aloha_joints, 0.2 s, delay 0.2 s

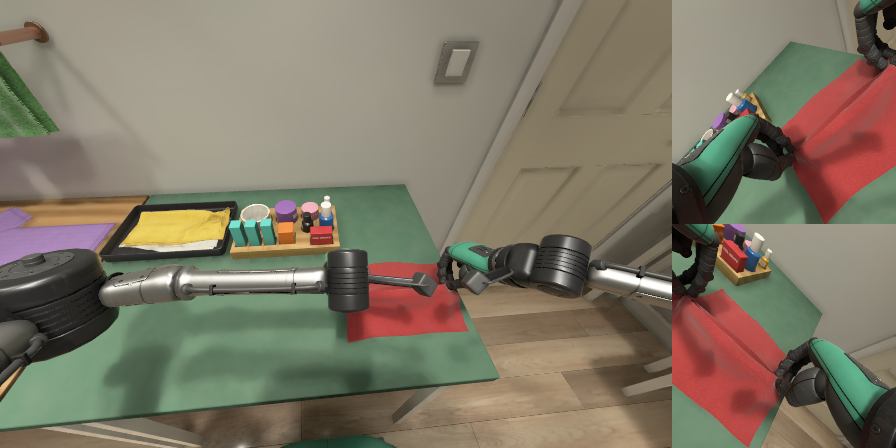R joints 73 91 -89 134 44 -44 51, 411 -277 831, 0 1 -100, 98 18 0, 0, tips 16 43 122, 23 57 125, 5 54 123, -10 43 56, -22 42 51. L joints 74 19 -90 115 29 -90 84, 413 -69 831, 0 1 -100, -99 16 0, 0, tips 19 -44 123, 25 -57 126, 5 -49 123, -10 -42 57, -22 -41 52. Torso joints 226. Base. Head -5 36. Camera 150 -8 1280, 71 -7 -70, -9 -100 1
[1.289, 0.337, -1.565, 1.999, 0.503, -1.566, 1.471, 0.00, 0.019, -0.044, 0.123, 0.025, -0.057, 0.126, 0.005, -0.049, 0.123, -0.010, -0.042, 0.057, -0.022, -0.041, 0.052, 1.274, 1.590, -1.551, 2.341, 0.761, -0.777, 0.895, 0.00, 0.016, 0.043, 0.122, 0.023, 0.057, 0.125, 0.005, 0.054, 0.123, -0.010, 0.043, 0.056, -0.022, 0.042, 0.051, 0.226, 0.000, 0.000, 0.000, -0.087, 0.630]

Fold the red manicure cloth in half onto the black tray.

[1.289, 0.337, -1.565, 1.998, 0.503, -1.566, 1.470, 0.15, 0.014, -0.031, 0.125, 0.024, -0.062, 0.125, 0.006, -0.063, 0.125, -0.010, -0.041, 0.064, -0.021, -0.040, 0.057, 1.274, 1.590, -1.551, 2.341, 0.761, -0.777, 0.895, 0.00, 0.019, 0.065, 0.111, 0.021, 0.045, 0.120, 0.005, 0.046, 0.119, -0.010, 0.044, 0.056, -0.021, 0.041, 0.052, 0.226, 0.000, 0.000, 0.000, -0.087, 0.628]
